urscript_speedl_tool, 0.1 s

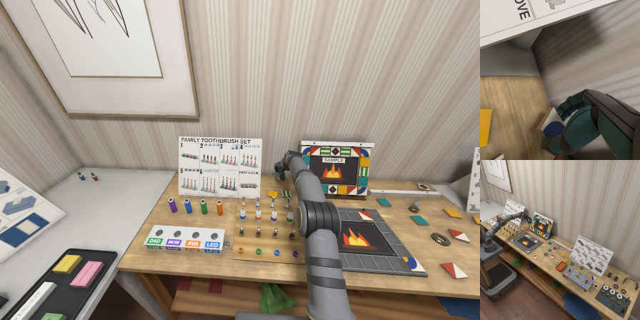R 219 547 671, 22 97 9, -31 -2 95, 39, tips 13 12 105, 18 63 106, 4 64 105. Base. Camera 616, 0 55 83, 100 0 0

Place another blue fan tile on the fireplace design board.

speedl(in_tool([-0.014, -0.169, -0.157, 0.11, -0.02, 0.50]), a=5)
rq_move(179)
set_thumb([0.000, 0.000, 0.000])
set_index([0.009, 0.021, 0.002])
set_middle([-0.001, 0.009, 0.003])
set_base([0.000, 0.000, 0.00])
